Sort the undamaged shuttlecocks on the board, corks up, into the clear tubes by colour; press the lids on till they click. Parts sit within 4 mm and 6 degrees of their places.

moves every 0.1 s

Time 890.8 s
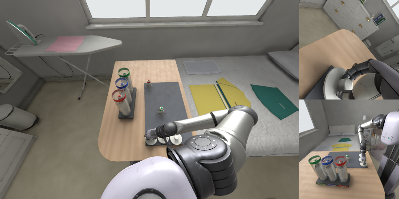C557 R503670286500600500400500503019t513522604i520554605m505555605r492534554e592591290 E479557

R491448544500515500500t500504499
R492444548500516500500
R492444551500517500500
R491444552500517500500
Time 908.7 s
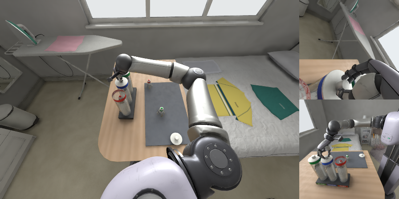C557 R456611358498600501440498580018t513523604i520552606m505555605r492535552e545573322 E479557

R500494499t499502500i500499500m500499500
R501490499t500499500i500499500m500499500
R505483499t500498500i500502500m500502500
R513479499t500497500i500503500m500503500
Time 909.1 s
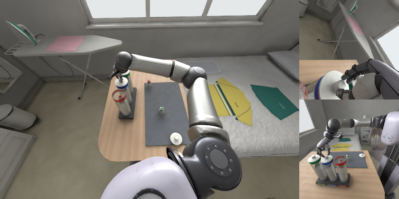C557 R457608358497600501440497580020t513522604i520552606m505556605r492535552e545572322 E479557

R530484497500499500500t500493500i500511500m500508500r500500501
R547491496500498499500t500490500i500515499m500510500r500499502
R560503492499496499500t500492500i499512499
R566512488499496498500r500499502
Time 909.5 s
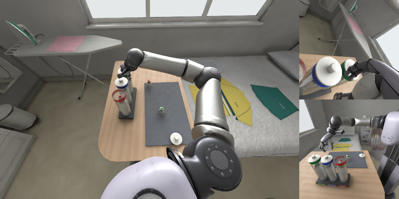C557 R471606357498600501438498578041t513513604i520566605m505566605r492534554e557570319 E479557

R567521483499495498500i500502500e562510472
R565526479499496498500r500500501e561513467
R562529476499496499500e559512462
R560531473499496499500
